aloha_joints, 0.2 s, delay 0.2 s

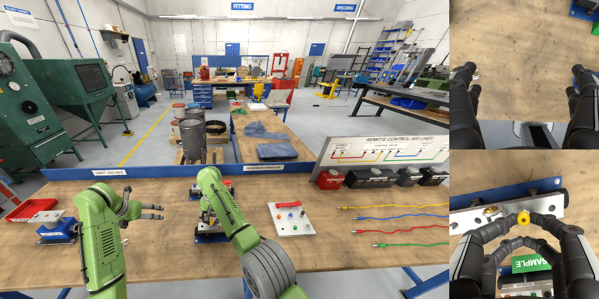R joints -27 10 78 15 47 -130 -8, 533 29 98, 0 0 -100, 16 99 0, 12, tips 18 -14 146, 18 14 146, -18 4 142, -18 -7 143. L joints 22 -16 69 78 137 144 -154, 516 314 157, 38 -9 -92, 11 -98 15, 126, tips 18 74 147, 18 -74 147, -18 -74 147, -18 74 147. Torso joints 725. Base. Camera 123 -3 733, 84 -5 -54, -6 -100 0
[0.388, -0.276, 1.206, 1.353, 2.389, 2.522, -2.688, 1.00, 0.018, 0.074, 0.147, 0.018, -0.074, 0.147, -0.018, -0.074, 0.147, -0.018, 0.074, 0.147, -0.464, 0.176, 1.362, 0.264, 0.816, -2.261, -0.134, 0.09, 0.018, -0.014, 0.146, 0.018, 0.014, 0.146, -0.018, 0.004, 0.142, -0.018, -0.007, 0.143, 0.725, 0.000, 0.000, 0.000]

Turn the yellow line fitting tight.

[0.387, -0.280, 1.216, 1.347, 2.390, 2.519, -2.686, 1.00, 0.018, 0.074, 0.147, 0.018, -0.074, 0.147, -0.018, -0.074, 0.147, -0.018, 0.074, 0.147, -0.461, 0.173, 1.357, 0.279, 0.826, -2.276, -0.079, 0.00, 0.018, -0.002, 0.141, 0.018, -0.005, 0.138, -0.018, -0.006, 0.137, -0.018, 0.004, 0.138, 0.724, 0.000, 0.000, 0.000]
